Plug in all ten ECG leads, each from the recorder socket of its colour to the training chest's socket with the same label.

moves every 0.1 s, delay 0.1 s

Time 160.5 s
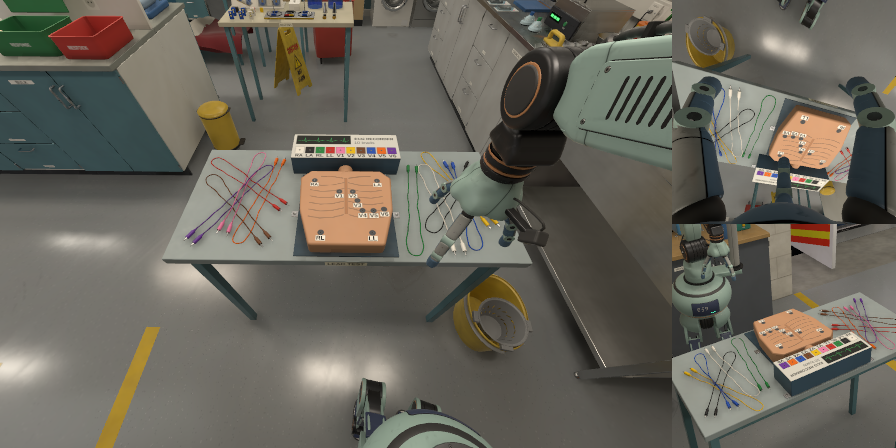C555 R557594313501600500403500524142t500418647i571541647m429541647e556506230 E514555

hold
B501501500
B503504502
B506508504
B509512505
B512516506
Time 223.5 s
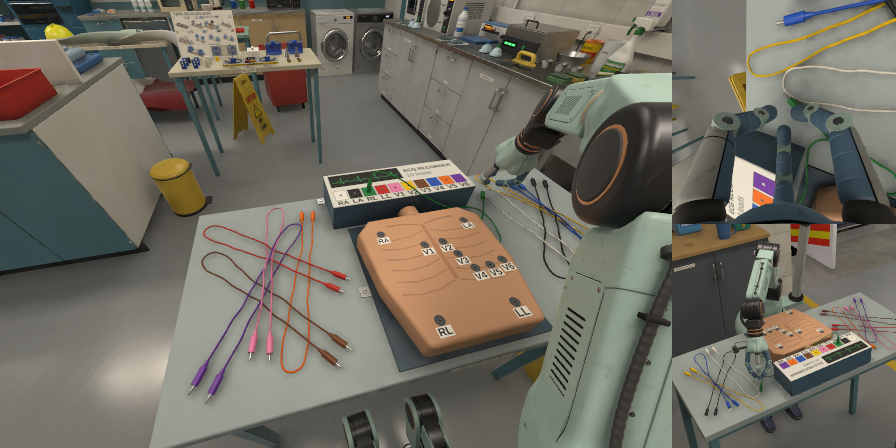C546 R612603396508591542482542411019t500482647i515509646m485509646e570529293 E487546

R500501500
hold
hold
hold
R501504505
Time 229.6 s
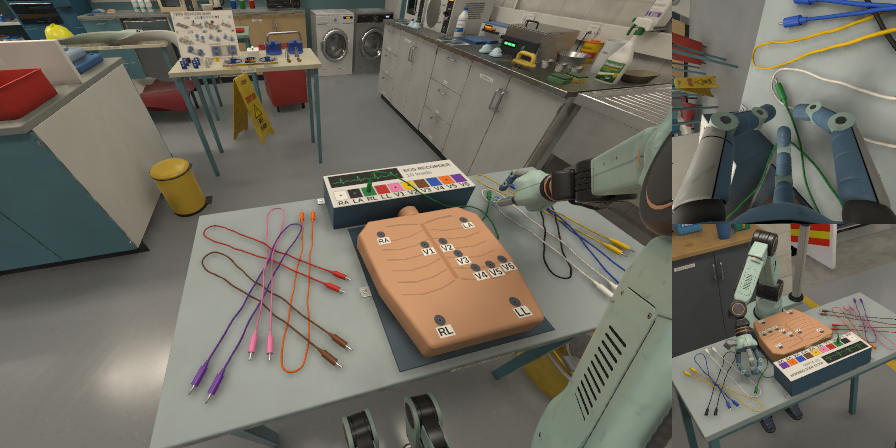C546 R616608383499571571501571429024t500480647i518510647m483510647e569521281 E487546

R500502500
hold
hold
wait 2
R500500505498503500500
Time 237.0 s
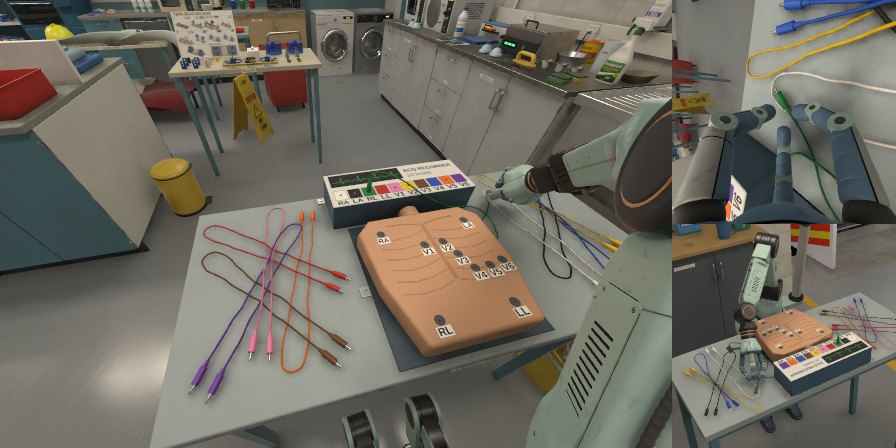C546 R616610390509575565490566425023t500480647i517510646m484509646e568522284 E487546

R500502518495506501500
R501505518495506501500
R501509515495506501500
R500513510496505501500
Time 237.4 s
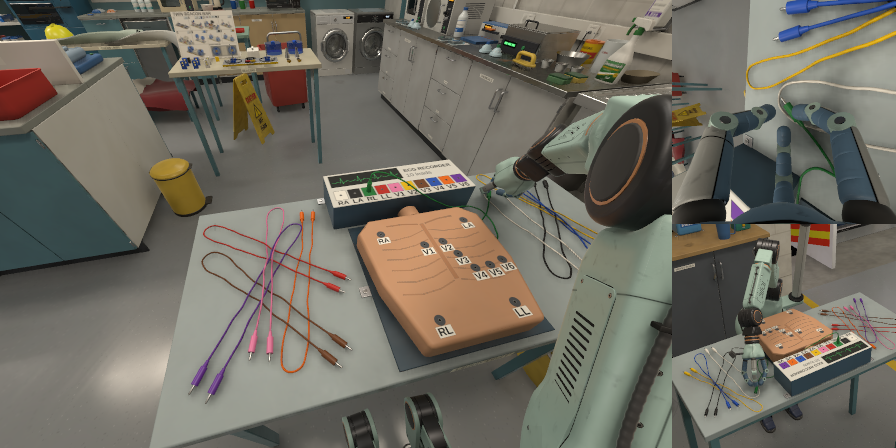C546 R617611397514580558482560422023t500480647i517510646m484509646e569527290 E487546

R500514505498503501500
R500512502
R500507500
Rm499501501
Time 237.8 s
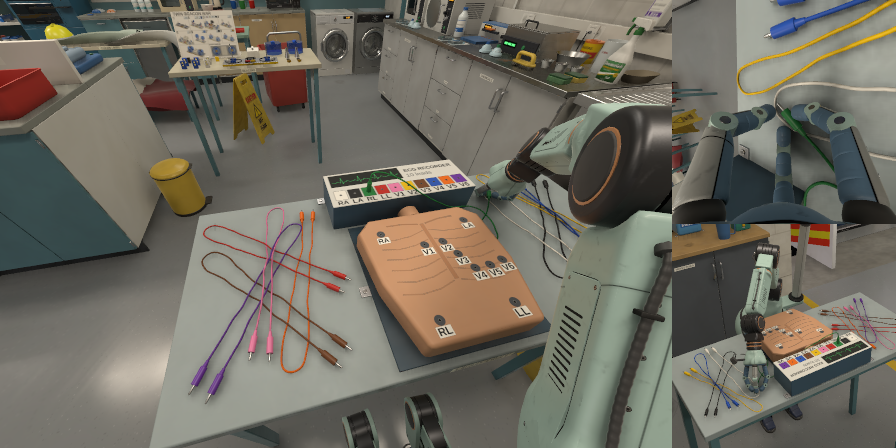C546 R617616399515582555479557421022t500480647i516508646m484508646e571530294 E487546

Ri501502501m499502501
Ri501503501m499503501
Ri494498500m506498500
Ri491497498m509497498
Ri492498498m508498498
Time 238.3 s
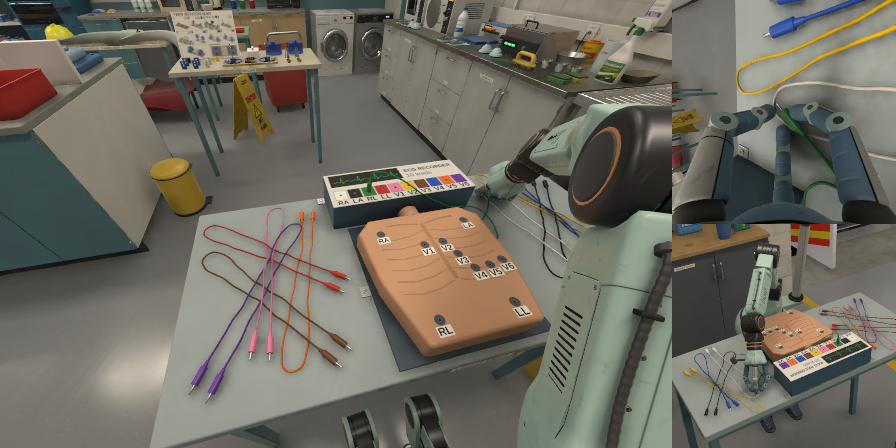C546 R617617399515582555479558421018t500480647i514506646m486506646e571530294 E487546

Ri497501500m503501500
Rm501502500
Ri498502500m500502501
Ri499502500
Rm499503501
Ri500502501
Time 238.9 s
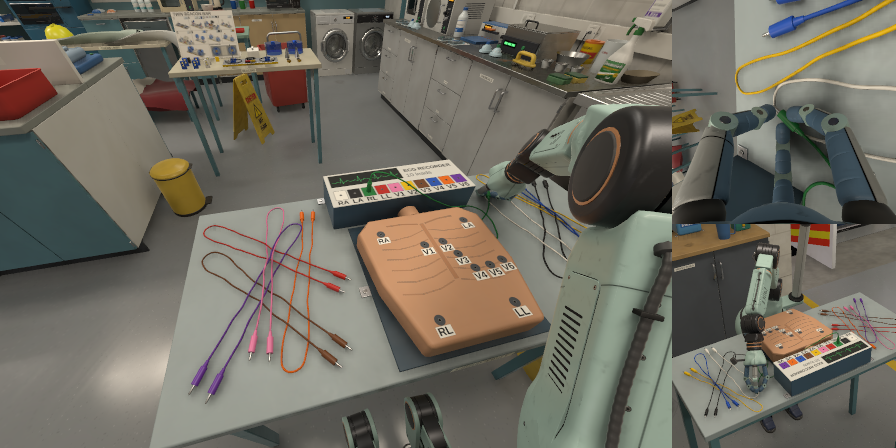C546 R617617399515582556479558421015t500480646i512505646m488505646e571530294 E487546

Ri500503501m498503502
Ri501503501m497503502
Ri502503501m496503502
hold
Ri502503502m495503502
R500500500499498500500m494504502
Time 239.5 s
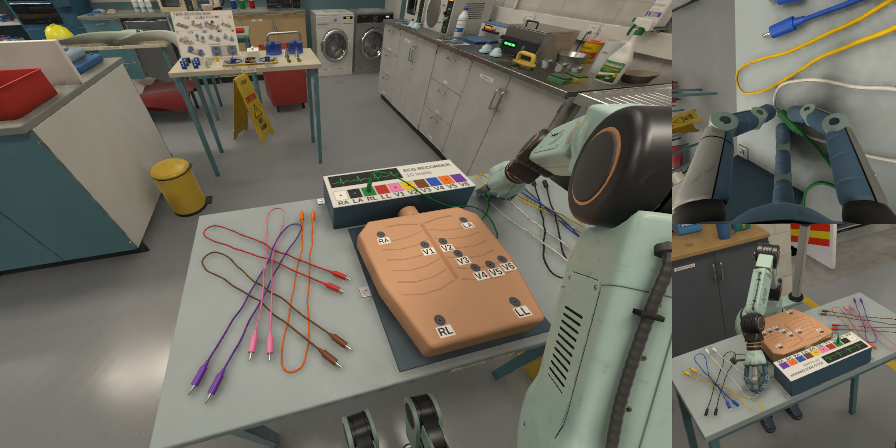C546 R617617399515582556479558421016t500480646i513506646m487506646e571530294 E487546

R500499501500495500500i503502502m494504503
R501497500500491500500i503502502m496502502
R501495500500487500500
R501496500500485500500i501500501m501500500
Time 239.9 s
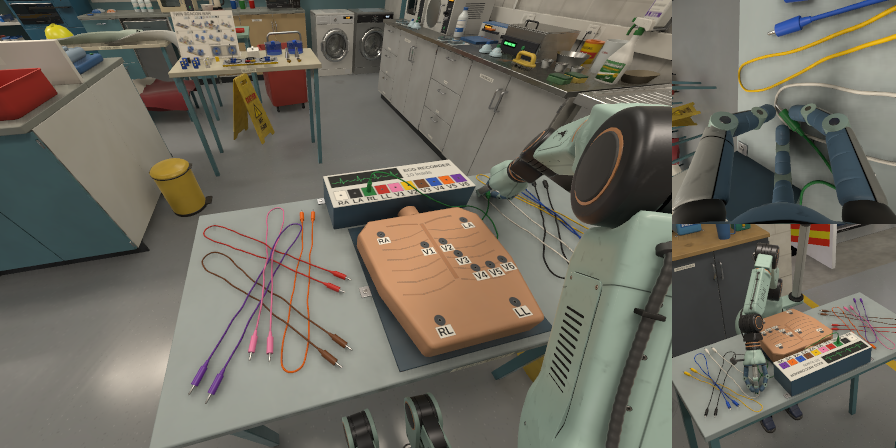C546 R617616399511582556485557419021t500480646i515508648m483508648e571530294 E487546

R501500500500485500500
R501503500500488501500
R501503500501492501500
R500503500500494500500
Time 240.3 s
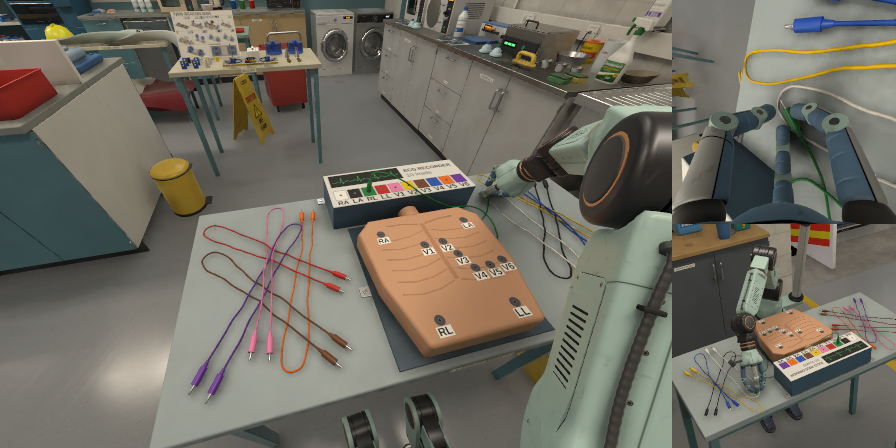C546 R617616399499582557501557418021t500480647i516508649m483508648e575532295 E487546

R500503500500496500500i499500500
R500502500500498500500i497500499
Rm502500500
Ri497500500m504499500
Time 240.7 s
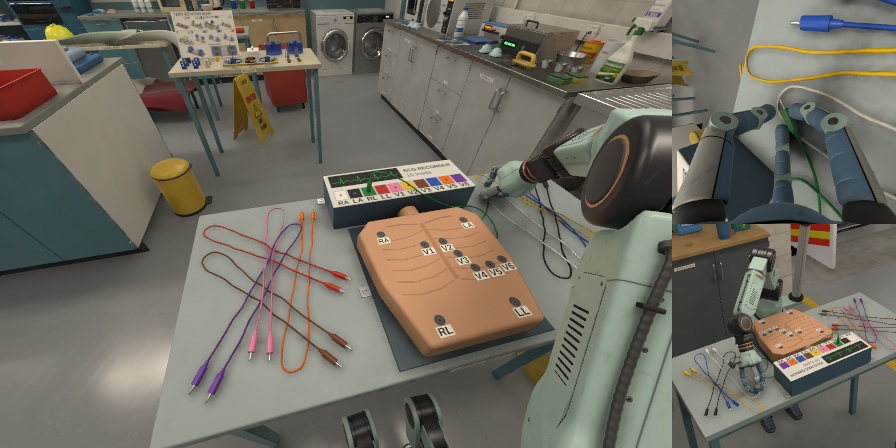C546 R617616399495582557507557418020t500480647i515506648m484507648e576533295 E487546

Ri497499500m504499499
Ri504504499m498504499
Ri505506498m497505498
Ri506506499m496506499
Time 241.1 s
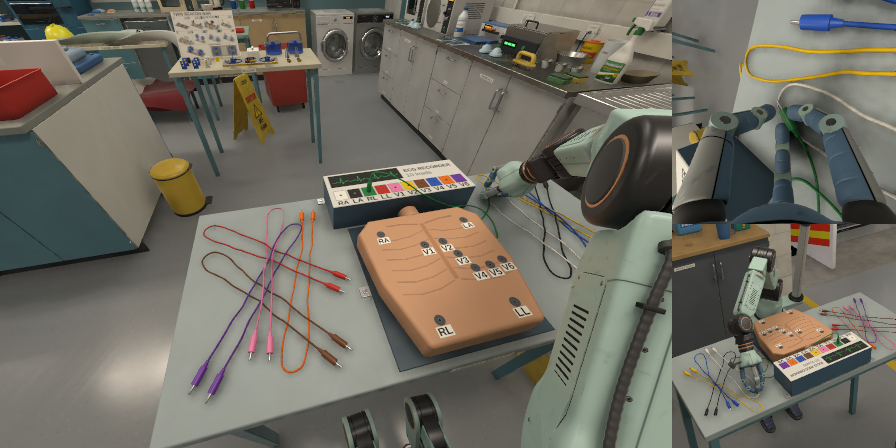C546 R617616399495582557507557418017t500480647i513505647m486506647e576533295 E487546

Ri505505500
Ri504504501m497504501
R500498500
R500494499
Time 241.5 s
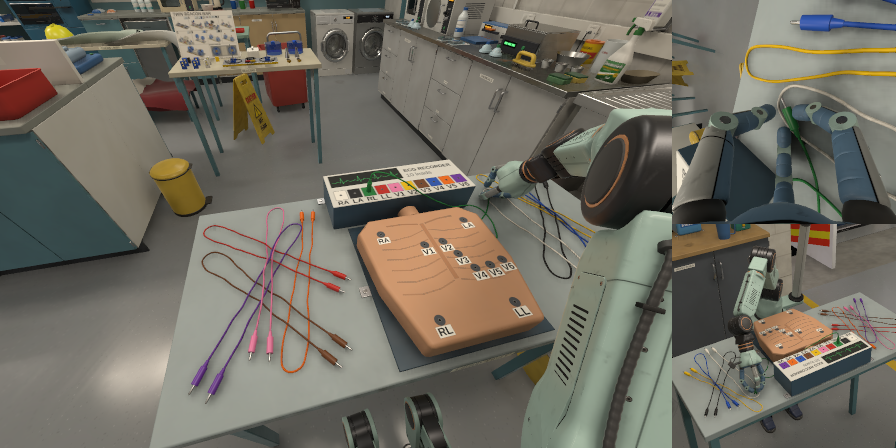C546 R617616399495582557507557418024t500480647i517510645m483510645e576533295 E487546

R500486495502501500500m499501501
R500479489504503500500i499499500m501498500
R499474478507506500500i498498500
R498474470510508500500
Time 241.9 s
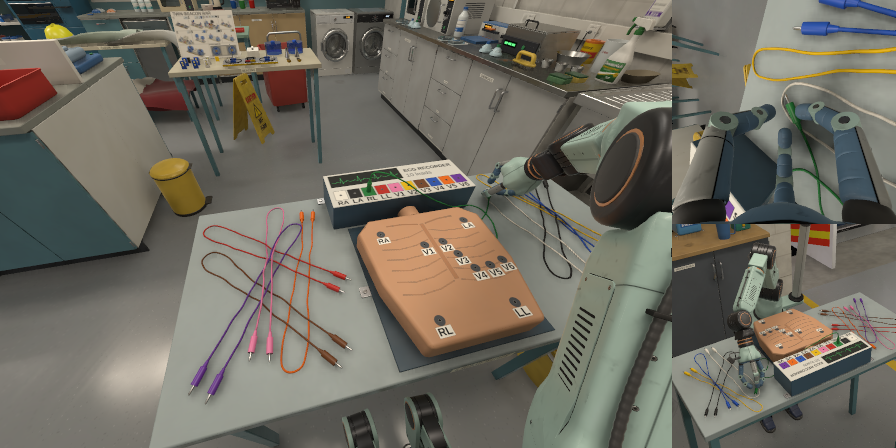C546 R617611397497580560505560420027t500480647i519512646m481512646e574529291 E487546

R498487471509507500500m501499500
R498504479506505500500
R500513489504503500500
R500513495502502500500
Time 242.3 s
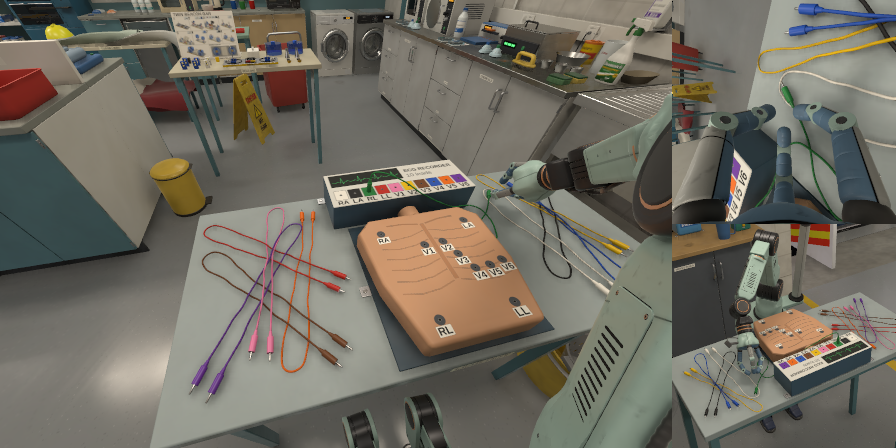C546 R616605386503572569497569428024t500480647i518510646m483510646e568520281 E487546

R500510498
R500507499
hold
hold
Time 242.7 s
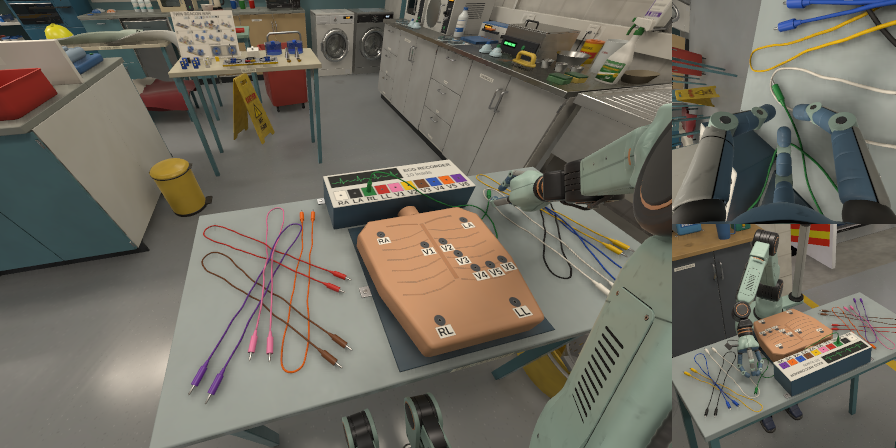C546 R616609384504571571496571429024t500480647i517510646m483510646e568521281 E487546

hold
hold
hold
R499500509500504500500
R498500518500508500500
